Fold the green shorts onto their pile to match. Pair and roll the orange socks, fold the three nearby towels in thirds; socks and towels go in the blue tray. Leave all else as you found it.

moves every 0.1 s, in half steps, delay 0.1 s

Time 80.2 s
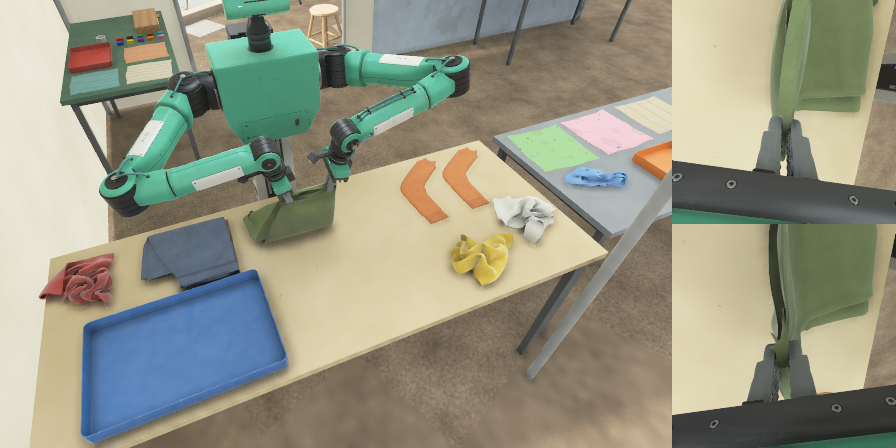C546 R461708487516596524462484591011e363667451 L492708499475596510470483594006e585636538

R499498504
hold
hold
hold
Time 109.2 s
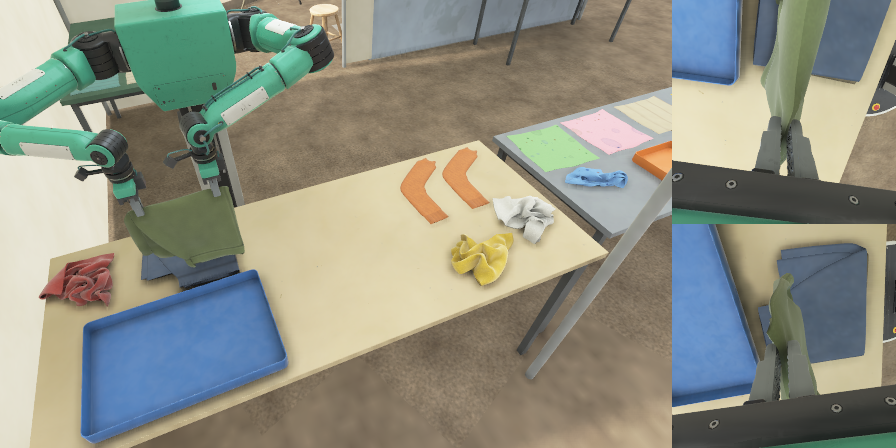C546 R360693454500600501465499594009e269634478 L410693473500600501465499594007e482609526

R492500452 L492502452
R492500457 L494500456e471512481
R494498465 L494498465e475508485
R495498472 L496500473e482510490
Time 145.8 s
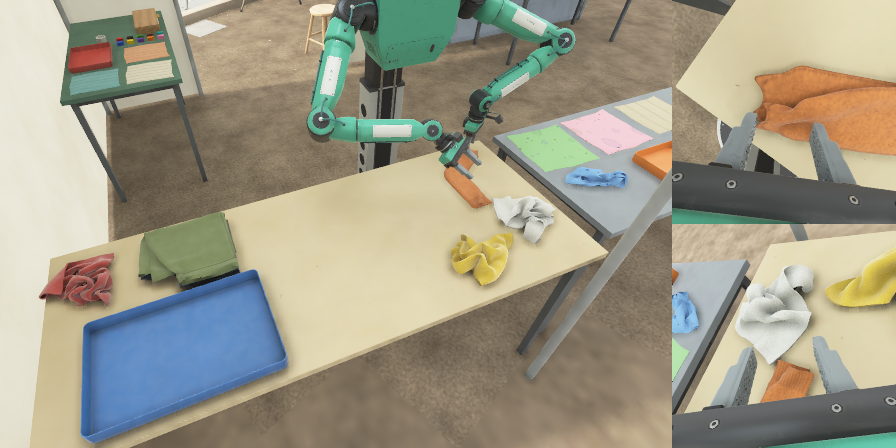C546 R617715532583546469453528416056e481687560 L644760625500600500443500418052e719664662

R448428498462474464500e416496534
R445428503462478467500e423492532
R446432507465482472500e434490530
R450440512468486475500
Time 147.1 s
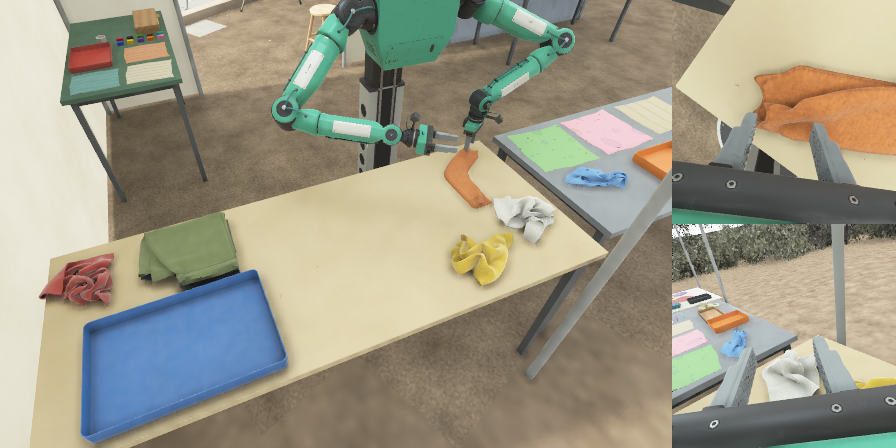C546 R600694535598505478478500402056e456683571 L644760625500600500443500418052e719664662

L497518500
L497526500e495510486
R499498501 L497530500
L499528499
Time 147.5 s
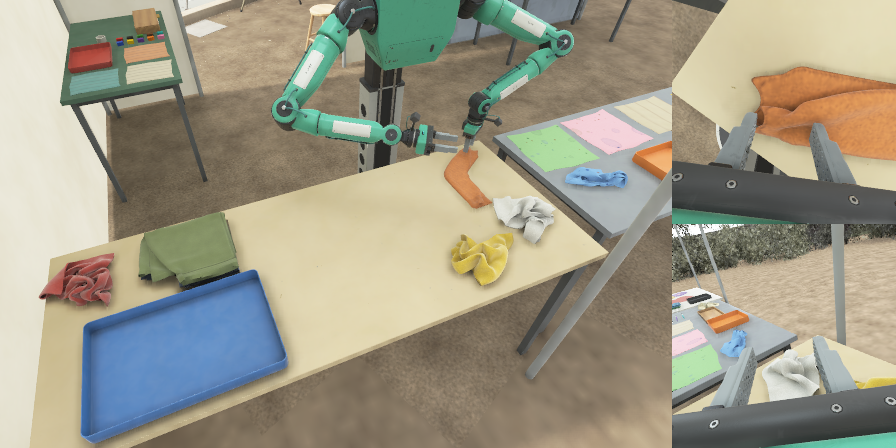C546 R600694535598505478478500402056e456683571 L644764625500600500443500418052e718666660

L497520500
L499510501
hold
hold
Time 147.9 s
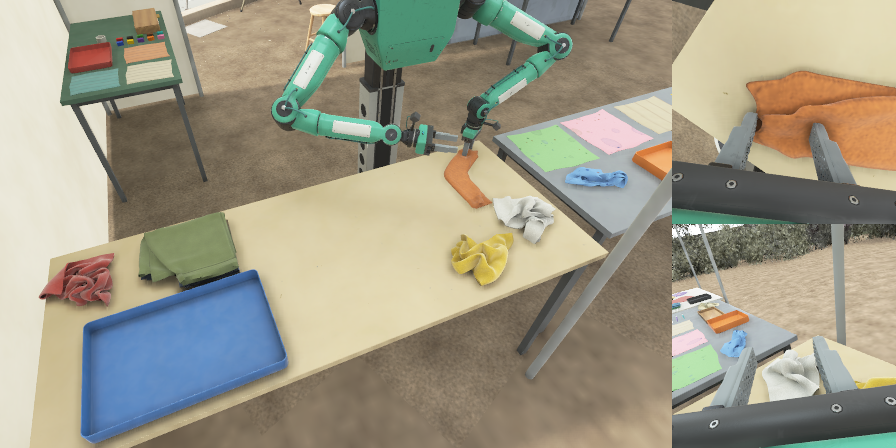C546 R599694535598505478478500402056e456683571 L644767624500600499443499418052e717668660

L499504501501500499490
L500504503501500499490
hold
hold
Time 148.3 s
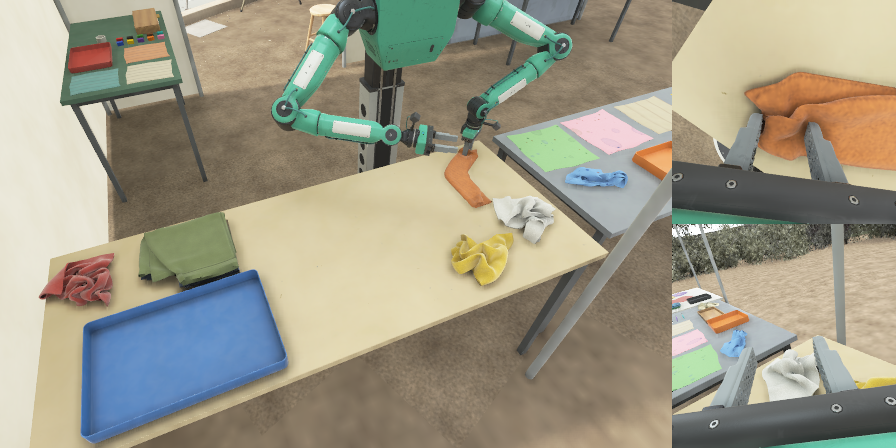C546 R599694535598505478478500402056e456683571 L644767624500600499443499418042e717668660

L501506504503500500490
L501506504503500500490
L501504504501500499490
L501506504501500499490
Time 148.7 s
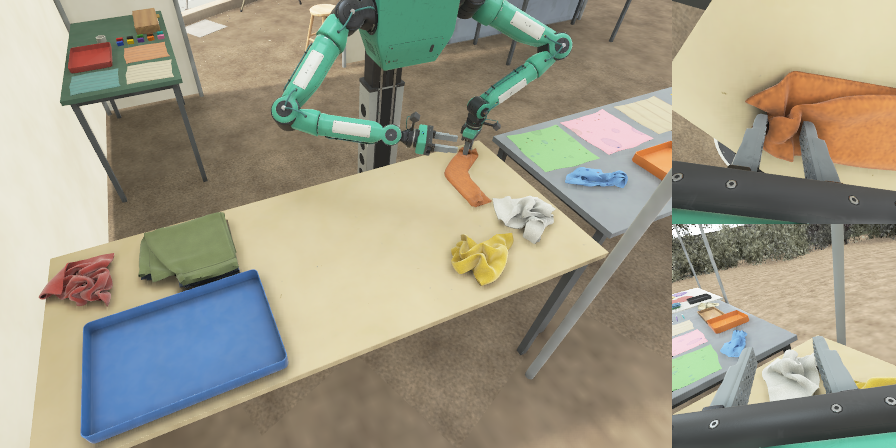C546 R599694535598505478478500402056e456683571 L644767624500600499443499418031e717668660

hold
L501506504501498499503
L501506504500498500490
L501506504500500500490
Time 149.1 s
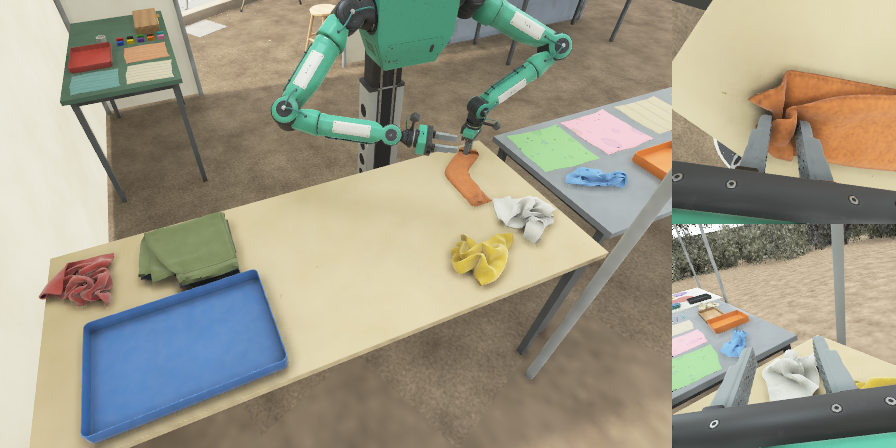C546 R599694535598505478478500402056e456683571 L644767624500600499443499418014e717668660

hold
hold
L501506504503500500492
L501506504503500500492
L501506504501500499497
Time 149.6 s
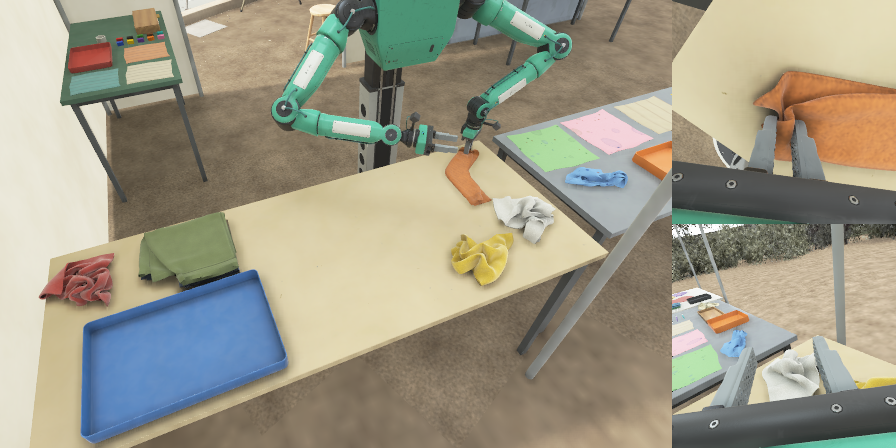C546 R599694535598505478478500402056e456683571 L644767624500600499443499418007e717668660

hold
hold
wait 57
L497496500
L493484493
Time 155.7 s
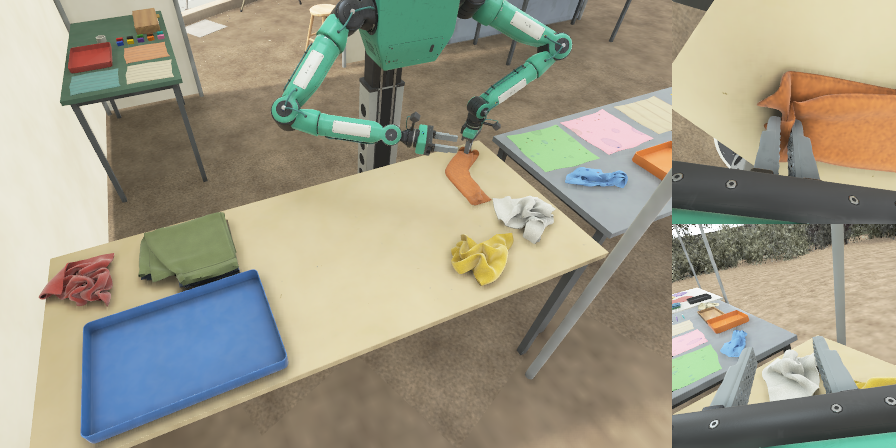C546 R599694535598505478478500402056e456683571 L644767624500600500443500418008e717668660

L489466483500498500500
L484446474
L481434469500498500500e502480470
L478428466500498500495e501478463
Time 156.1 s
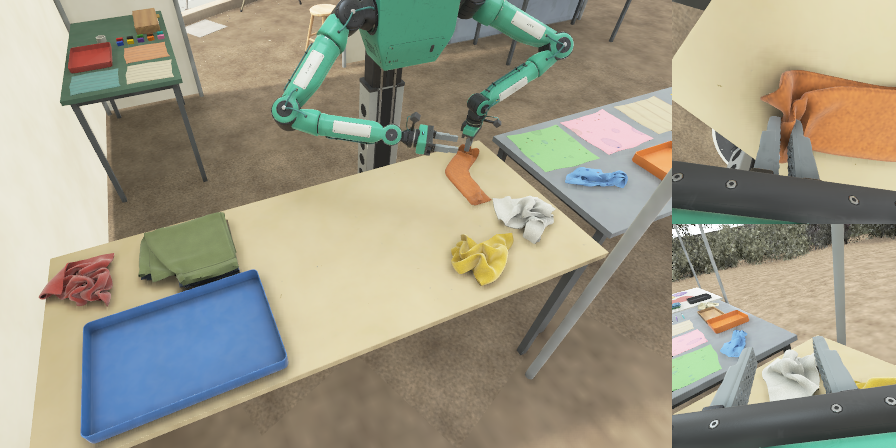C546 R600694535598505478478500402056e456683571 L640757619500600500444500417008e717665656

L478426463500498500500e499478462
L480426461e498480460
L481430460500498500500e498480460
L482436461500496500500
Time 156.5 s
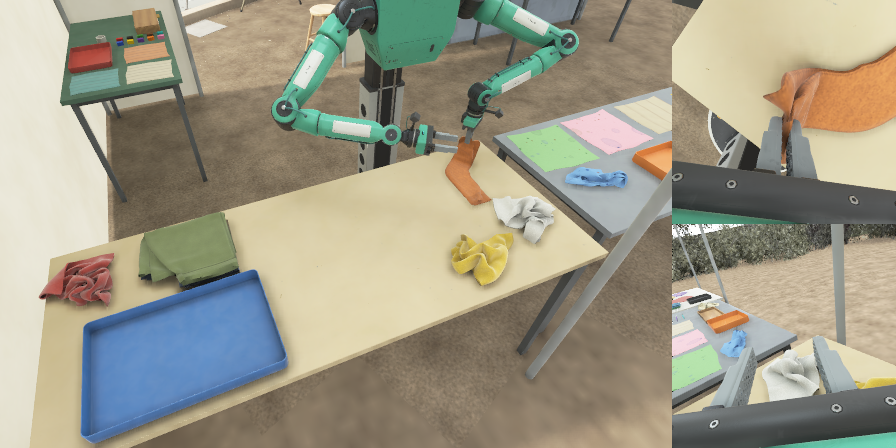C546 R600694535598505478478500402056e456683571 L636743611500600500445500417006e717661648

L487440463500496500500
L487444463500496500500
L488444462500494500500
L491444459500494500500
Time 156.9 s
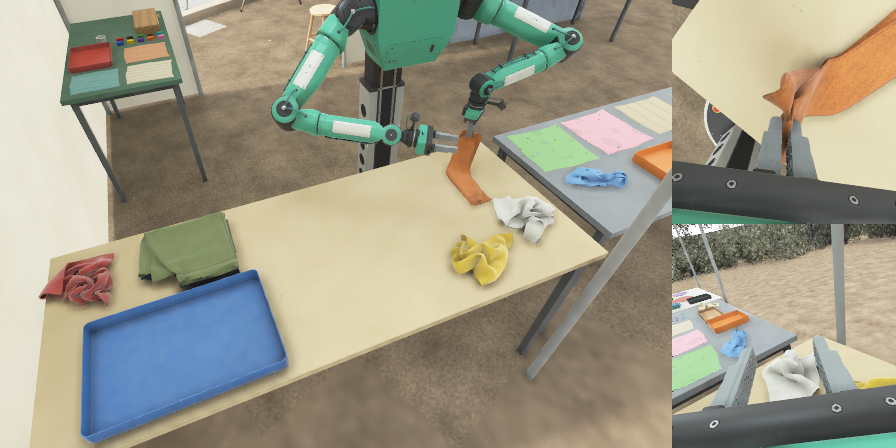C546 R600694535598505478478500402056e456683571 L633728602500600500448500415006e716657640

L492444457500494500500e495472463
L491446456500492500500
L489448457500492500500
L491448456500492500500
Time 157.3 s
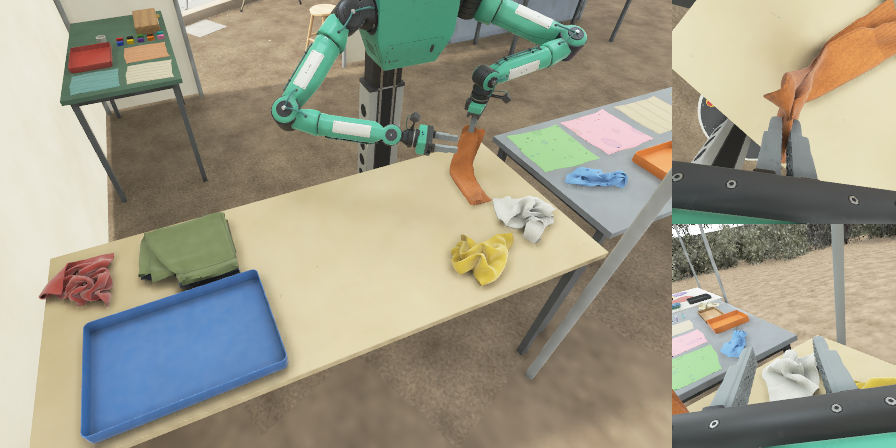C546 R600694535598505478478500402056e456683571 L631717592500600500453500412006e714652633

L492452455500492500500
L494454453500492500500
L492456452499492499500
L492458449499492499500
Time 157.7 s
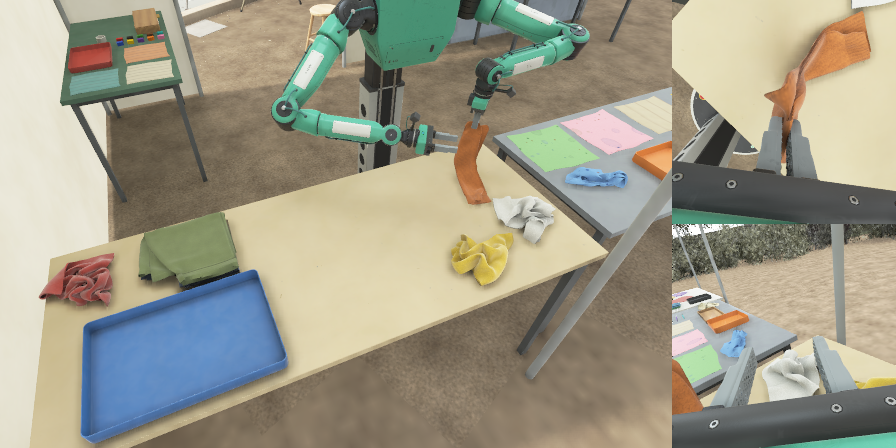C546 R600694535598505478478500402056e456683571 L629707581500600500458500409006e711648625

L490462446500492500500
L490464443500492500500e477480459
L491464436500492500500e477476459
L490464429497490500500
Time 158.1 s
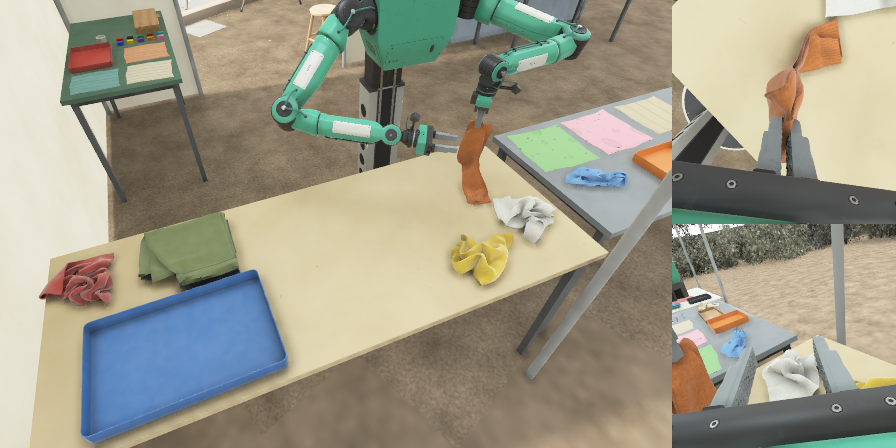C546 R599694535598505478478500402056e456683572 L627699568500600500463500407006e706644617

L490466423497490500500
L490466421500490500500
L490466421500490500500
L489468422499490499500
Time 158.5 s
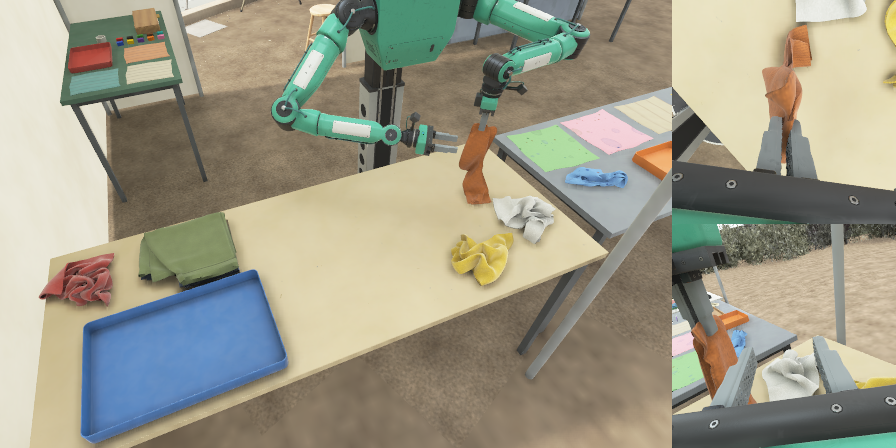C546 R599694535598505478478500402056e456683572 L625692553500600501469500405006e698640607

L491470428497490500500
L491474433497492500500e464480463
L494478442499492501500
L495480452500494500500
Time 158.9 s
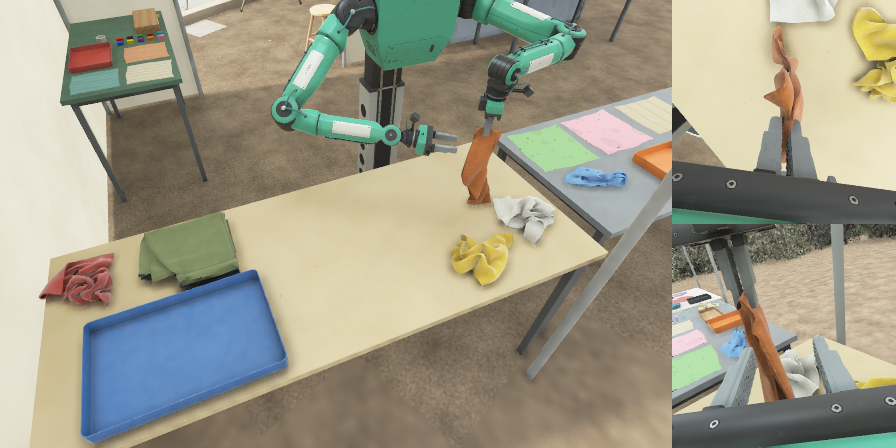C546 R599694535598505478478500402056e456683572 L622687537500600500475500403006e691636599

L498486466499496499500
L498490480
L500494494499498501500
L500496500
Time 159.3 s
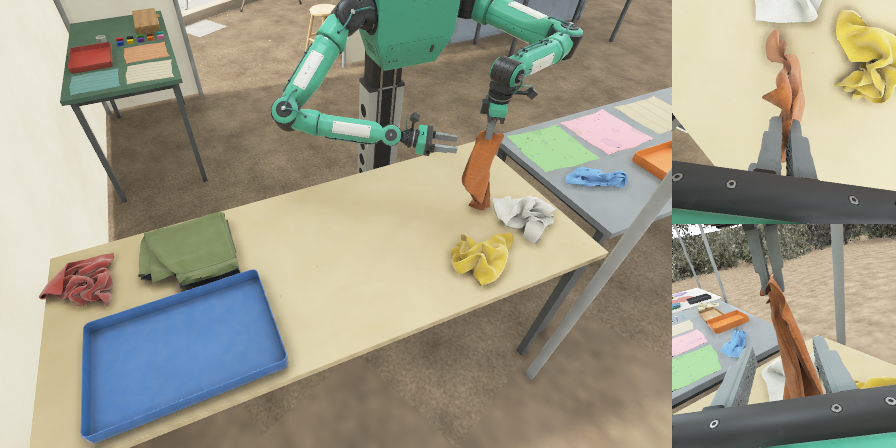C546 R599694535598505478478500402056e456683572 L621684530500600500478500403006e687635596

L501498501500498500500
hold
hold
hold
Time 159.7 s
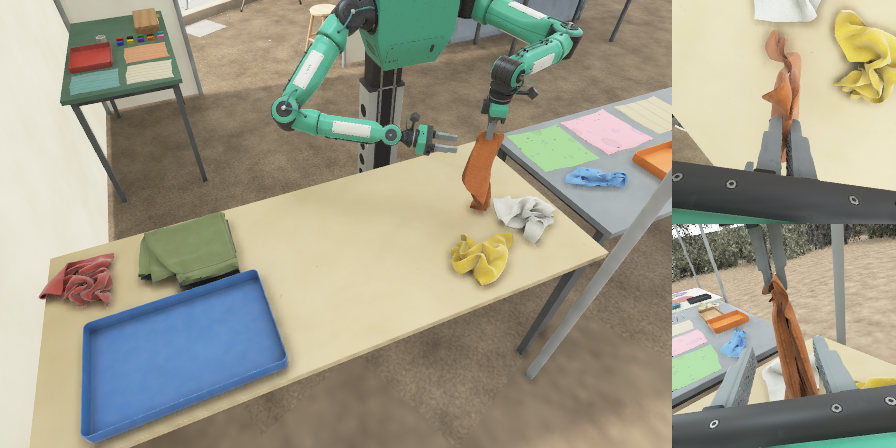C546 R599694535598505478478500402056e456683572 L622684530500600500478500402006e687635596

L500498506
L493498507
L484500507
L474500508
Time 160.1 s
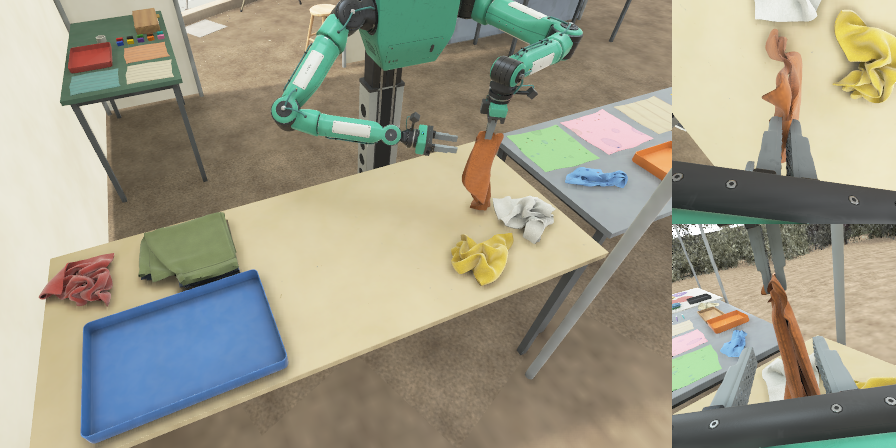C546 R599694535598505478478500402056e456683572 L620684530500600500478500402006e686636596

L467500509
L464500509
L460502511
L459502512
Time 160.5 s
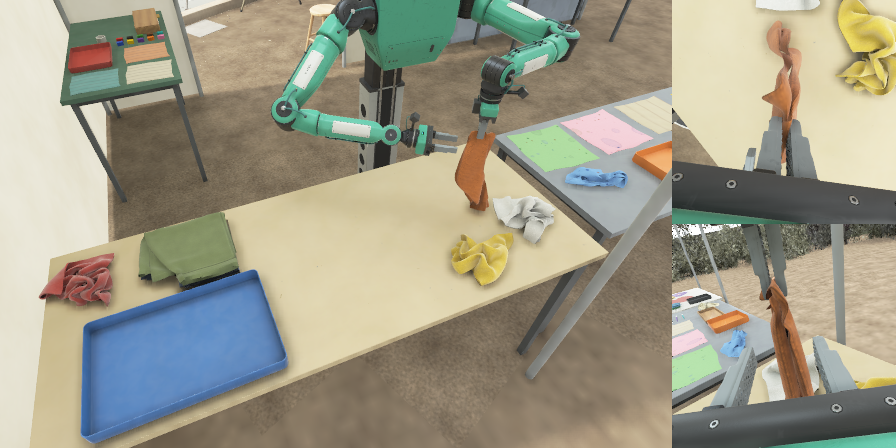C546 R599694535598505478478500402056e456683572 L612685532500600500478500402006e682636593

L459502512
L457500513e476496484
L456500512
L457500511
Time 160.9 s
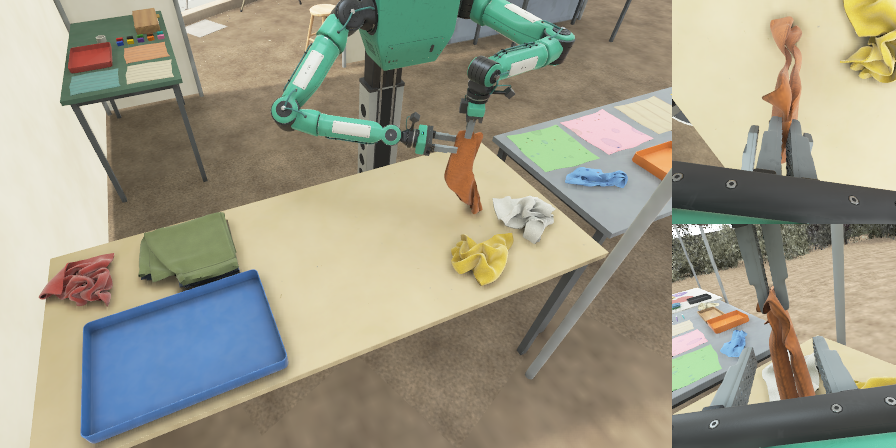C546 R599694535598505478478500402056e456683572 L604685534500600500478500402006e677636590

L460502511
L464500512
L469500511
L473500509
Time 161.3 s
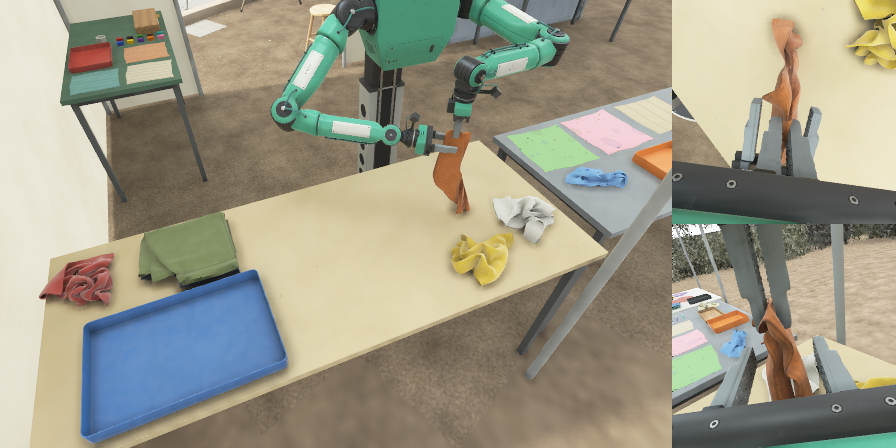C546 R599694535598505478478500402056e456683572 L595686536500600500478500402006e672637587

L480500508
L489498505
hold
L503498503
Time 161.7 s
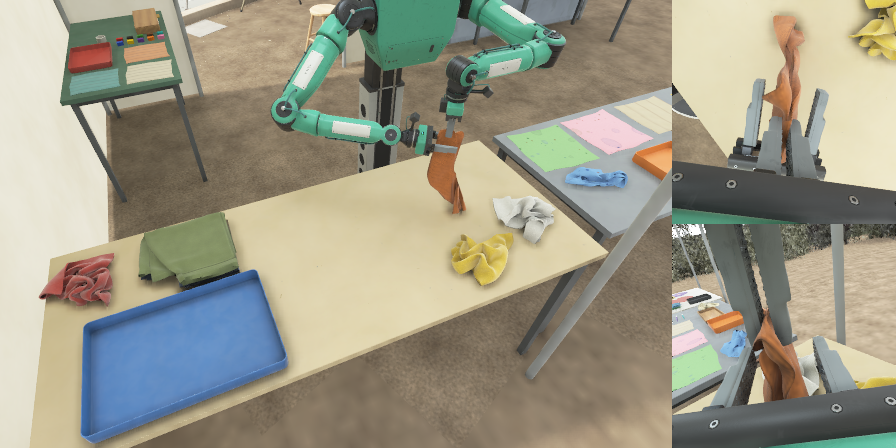C546 R599694535598505478478500402056e456683572 L591686537500600500478500402006e670637586

hold
hold
hold
hold
